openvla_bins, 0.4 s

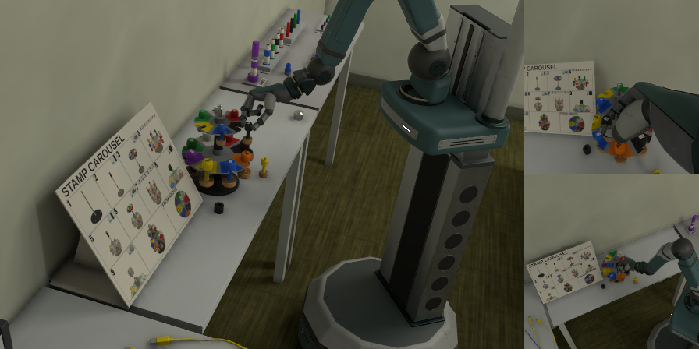R -33 -135 1720, -43 89 -15, -86 -35 38, 8, tips 15 30 124, 15 62 125, 7 45 63. Base. Camera 1071, 9 -83 -55

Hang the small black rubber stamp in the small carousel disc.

129 123 135 126 132 131 0 128 128 128 128 128 128 128 128 128 128 128 128
